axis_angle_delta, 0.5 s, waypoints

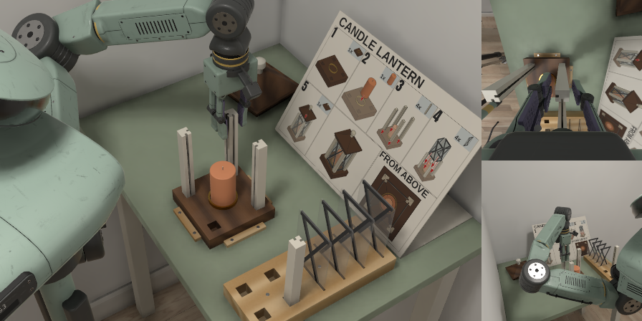R 602 -65 977, 0 1 -100, 91 -41 0, 37. Base. Camera -184 -612 1855, 58 39 -72, 56 -83 0

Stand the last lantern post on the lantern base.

position: 0.0 0.0 1.8; rotation: -0.14 0.95 0.27 0.1; gripper: 3.8
base: 0.0 0.0 0.0
